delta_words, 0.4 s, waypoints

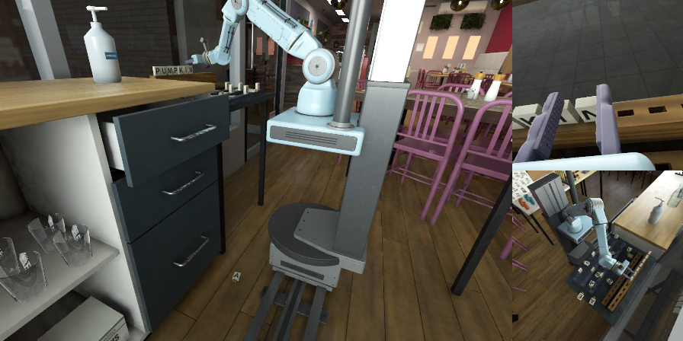R -345 23 1441, -90 20 39, 40 -2 92, 37. Base. Camera 982, 1 42 91, 100 -3 0

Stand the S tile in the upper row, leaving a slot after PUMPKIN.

R right 18 up 7 near 33 tipaway 18 ccw 19 open 3 B500500500
